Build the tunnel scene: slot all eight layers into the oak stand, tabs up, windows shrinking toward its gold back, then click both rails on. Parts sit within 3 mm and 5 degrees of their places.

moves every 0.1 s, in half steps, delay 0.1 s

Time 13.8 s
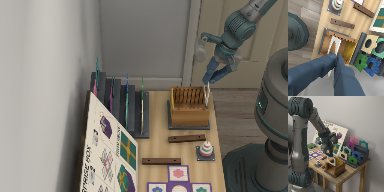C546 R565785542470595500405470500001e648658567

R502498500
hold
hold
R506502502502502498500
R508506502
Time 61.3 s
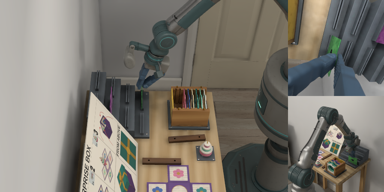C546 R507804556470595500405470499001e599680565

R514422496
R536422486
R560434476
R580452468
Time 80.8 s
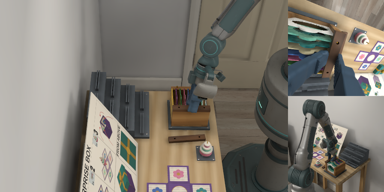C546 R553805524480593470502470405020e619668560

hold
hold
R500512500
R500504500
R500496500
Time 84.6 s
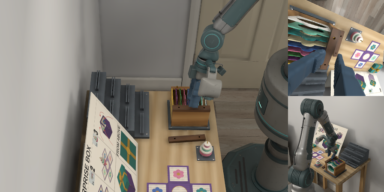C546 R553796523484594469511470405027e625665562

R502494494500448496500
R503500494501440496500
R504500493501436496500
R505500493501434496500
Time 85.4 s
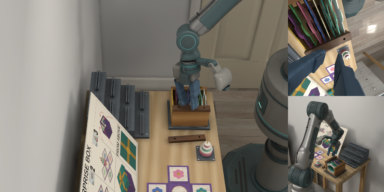C546 R554796520520595474586470458027e611673558

R502500496505434497500
R501500497504434498500
R501500497504432501500
R502500500504432501500
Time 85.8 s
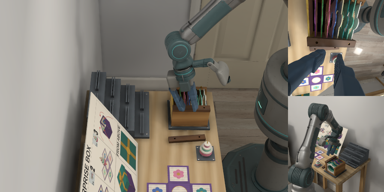C546 R553797519530595488595470499027e606677553

R500500498506434500500
R498498500506434500500
R498500500504434503500
R498500499503434503500
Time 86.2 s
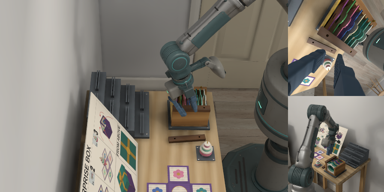C546 R553797519530595507584470545027e604680547

R498498499505434503500
R498498496505434503500
R495500496503434505500
R495500497502434506500
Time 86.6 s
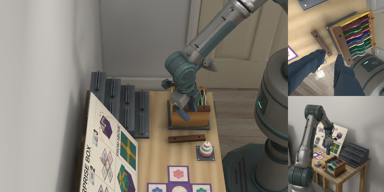C546 R551798518519595524548470583027e606681541

R495498496503434505500
R495498496502436504500
R497500497501440504500
R497508497501450504500
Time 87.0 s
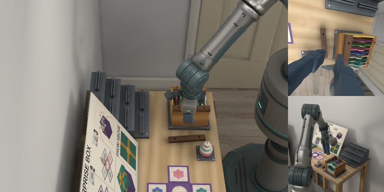C546 R550798517505595530510469595027e611679539

R498518496500460504500
R498540498498476504500
R500562500498490502500
R500572502500496500500
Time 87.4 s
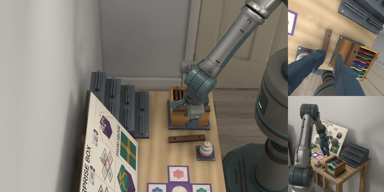C546 R549809516497595530490470595027e609681536

R502570500
R504554500
R502538502
R502518502
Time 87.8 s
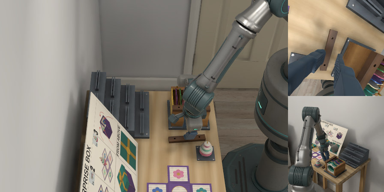C546 R549820516497595530490469595027e604687532

R502504502
hold
hold
R502510502
R502524502500502502500
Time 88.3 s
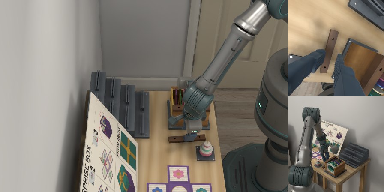C546 R549821516497595530490470595027e603688532

R502528502
R502522500
R504518500
R502516500
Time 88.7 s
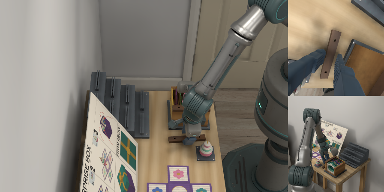C546 R549827516497595530491469595027e601691530

hold
R502500502
R502500502500500500473
hold
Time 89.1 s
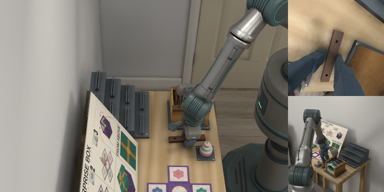C546 R550829516497595530491470595027e600692530

hold
hold
hold
hold
R502476502
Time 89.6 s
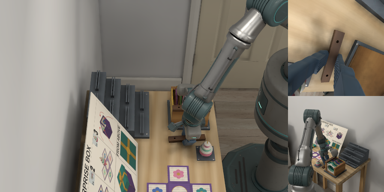C546 R550829516497595530491470595020e600692530

R502452502
R502426502
R504414502
R502408502
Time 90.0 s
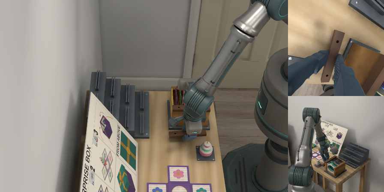C546 R549817516496595530491470595020e606684534

R502408504
R502414520
R506426541502502500500
R507454571502504500500
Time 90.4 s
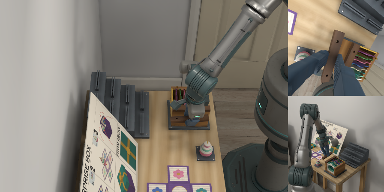C546 R550799519497595530491470595020e614675541

R508480593502506500500
R508494605502508500500
R509496607504506500500
R509496603504506500500
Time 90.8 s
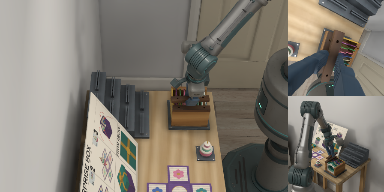C546 R551795539498595531496469595020e617670552

R510498595502506500500
R508508576502504500500
R505516552
R504524526502502500500
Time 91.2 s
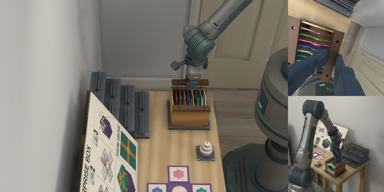C546 R552797558499595532499468595020e617669558

R502526510
R502516502
hold
hold
